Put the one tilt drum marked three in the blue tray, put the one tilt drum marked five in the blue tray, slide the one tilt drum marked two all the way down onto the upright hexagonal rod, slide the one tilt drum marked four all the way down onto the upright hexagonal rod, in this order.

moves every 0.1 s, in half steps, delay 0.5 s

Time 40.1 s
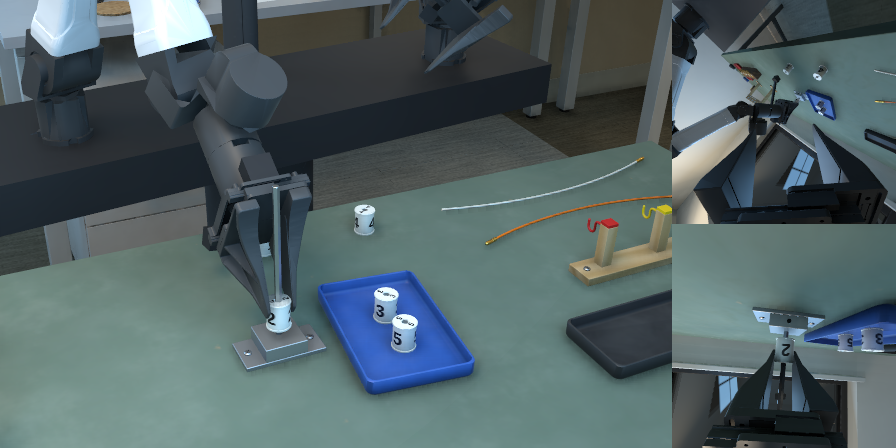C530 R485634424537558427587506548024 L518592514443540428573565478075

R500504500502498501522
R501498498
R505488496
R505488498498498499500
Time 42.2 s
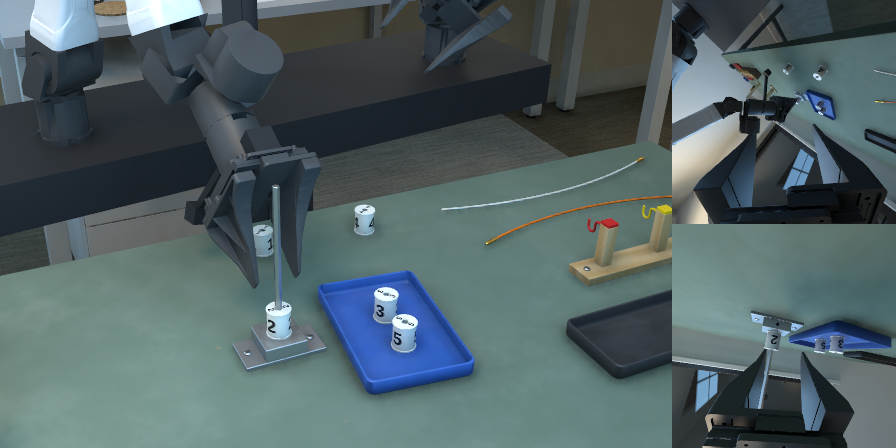C530 R483632436542561433578514561045 L518592514443540428573565478075

R512516555515442538500
R512516555516438537500
R512514555514438536500
R512514555515436534500
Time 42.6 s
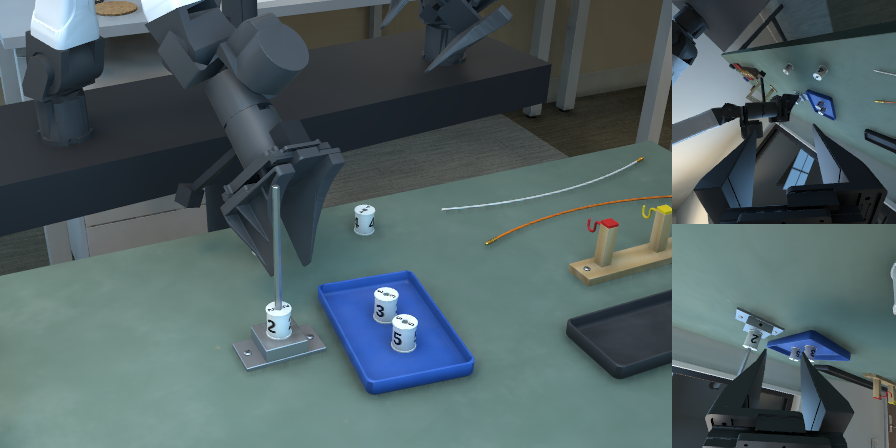C530 R487632443544571445560523577045 L518592514443540428573565478075

R512512555516436532500
R514510552517436530500
R515508550517434526500
R514508549518434524500
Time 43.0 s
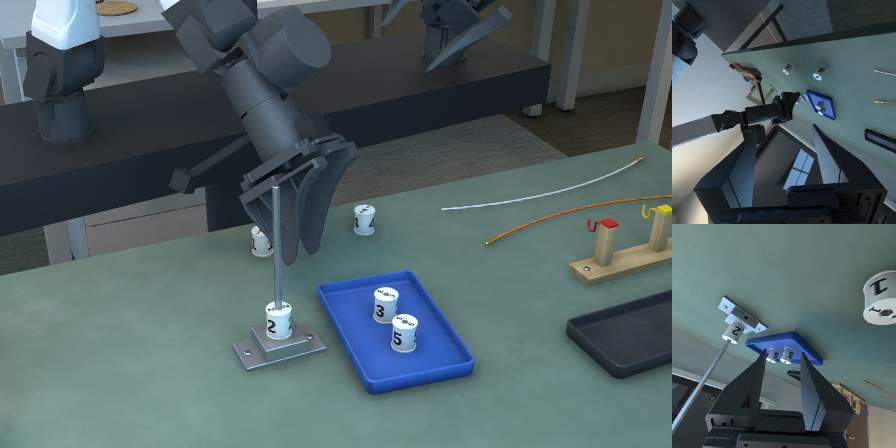C530 R489632449544579457537527589045 L518592514443540428573565478075

R513508551518434522500
R510508552519434520500
R513506551520434518500
R513506551521434516500
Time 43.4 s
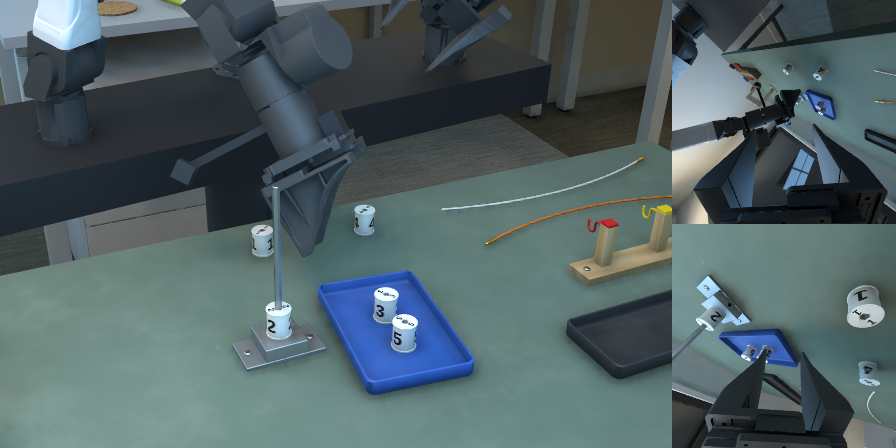C530 R492632454543586472511526596045 L518592514443540428573565478075

R514504549522432515500
R514504549523432513500
R513504551525432509500
R512502553526434508500
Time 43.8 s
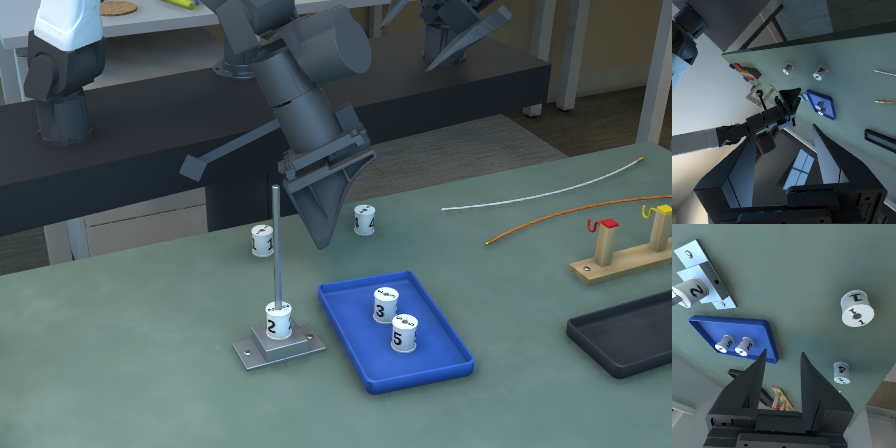C530 R494632459541591488484520597045 L518592514443540428573565478075

R512502555525434505500
R512500555526434503500
R514498556528434500500
R517498556529436498500
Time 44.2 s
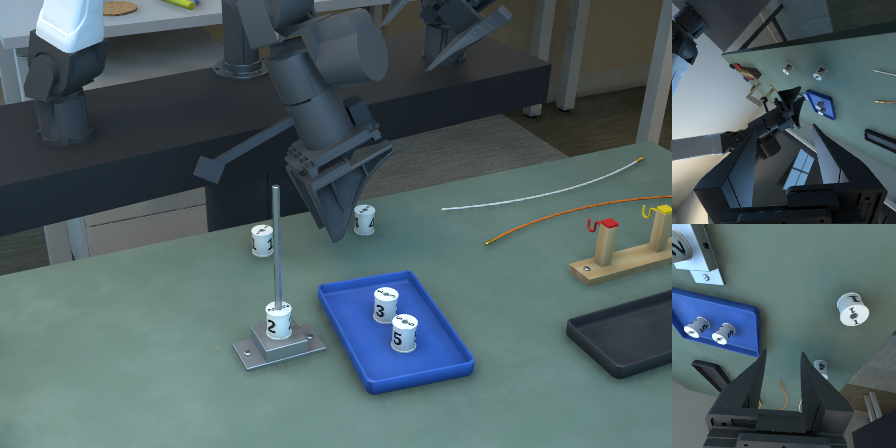C530 R496631463536593504459512590045 L518592514443540428573565478075

R517498556531436494500
R517496556532438493500
R518496558533440491500
R519494556534442489500
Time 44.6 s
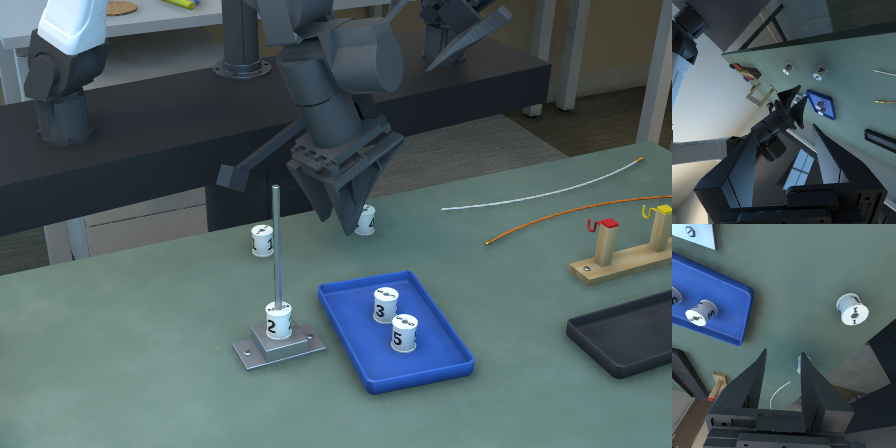C530 R498631467531593520437504577045 L518592514443540428573565478075

R520494555532448488500
R518496549529454489500
R515498543524462490500
R513500535520470493500
